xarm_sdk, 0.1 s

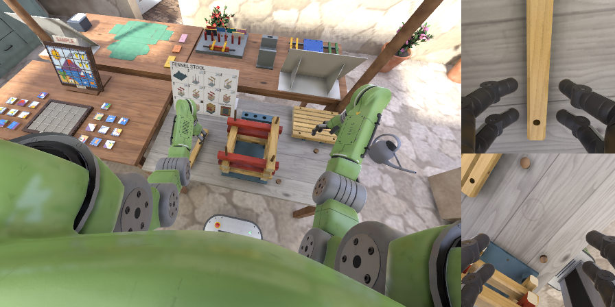R 541 -321 279, 0 1 -100, -76 -64 0, 100, tips 18 -58 146, 18 58 147, -18 57 147, -18 -58 146. L 540 304 96, 0 0 -100, 12 99 0, 41, tips 19 28 146, 18 -29 147, -18 -29 146, -18 29 146. Base. Camera 95 13 911, 43 9 -90, 20 -98 0
right.set_servo_cartesian([540.7, -321.1, 279.3, -179.7, 0.4, -49.8])
right.set_gripper_position(672)
right.move_thumb(18.4, -57.7, 146.3)
right.move_index(18.4, 57.9, 146.7)
right.move_middle(-18.4, 57.4, 146.7)
right.move_ring(-18.4, -57.9, 146.5)
left.set_servo_cartesian([540.1, 303.6, 96.2, 179.7, 0.2, 173.0])
left.set_gripper_position(279)
left.move_thumb(18.6, 28.5, 146.2)
left.move_index(18.4, -28.9, 146.6)
left.move_middle(-18.4, -28.6, 146.4)
left.move_ring(-18.4, 28.6, 146.2)
base.move(0.0, 0.0, 0.0)

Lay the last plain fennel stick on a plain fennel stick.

right.set_servo_cartesian([540.9, -321.1, 279.1, -179.8, 0.4, -49.8])
right.move_thumb(18.4, -58.1, 146.2)
right.move_index(18.4, 58.3, 146.6)
right.move_middle(-18.4, 58.4, 146.6)
right.move_ring(-18.4, -57.6, 146.1)
left.set_servo_cartesian([539.6, 303.3, 62.7, 179.7, 0.2, 173.0])
left.move_index(18.4, -29.0, 146.6)
left.move_ring(-18.4, 28.3, 146.2)
